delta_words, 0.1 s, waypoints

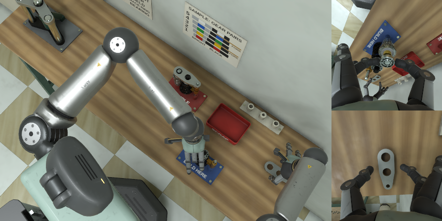R 431 1409 265, -19 97 15, 61 0 79, 63, tips 0 -41 145, 23 102 129, 0 40 147, -23 102 129. L 106 1302 326, 12 99 0, 0 0 100, 30, tips 0 26 129, 23 -89 140, 0 -22 130, -23 -78 145. Base. Camera 1448, 0 94 34, 100 0 0

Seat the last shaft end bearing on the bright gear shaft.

R right 0 tipaway 0 open 1t500500500i500500500m500500500r500500501 L right 0 ccw 1 open 15t500509500i500493495m500491500r500488494 B500500500
